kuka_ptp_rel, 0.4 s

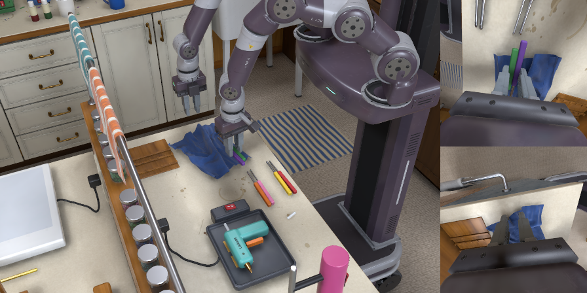R joints 0 36 30 82 0 32 -91, 488 -189 880, 0 0 -100, -100 -2 0, 23. L joints -26 48 13 97 0 22 -55, 426 8 844, 0 0 -100, 99 16 0, 22. Torso joints 733. Base. Camera 823 1033 1780, -25 -72 -64, -93 36 -4

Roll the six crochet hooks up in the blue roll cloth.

L: PTP_REL {A1 8.16, A2 -2.20, A3 1.59, A4 2.82, A5 -0.02, A6 -2.43, A7 -11.65}
L: GRIP(18.6)
